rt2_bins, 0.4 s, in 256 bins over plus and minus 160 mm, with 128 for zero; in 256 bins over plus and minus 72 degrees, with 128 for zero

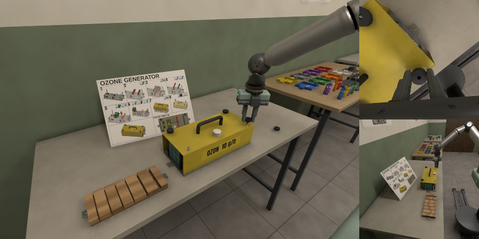R 538 -106 132, 0 0 -100, -61 -80 0, 26. Base. Camera 129 468 511, 74 -44 -51, -52 -85 -1

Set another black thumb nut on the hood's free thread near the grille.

0 128 128 124 128 128 128 218 128 128 128
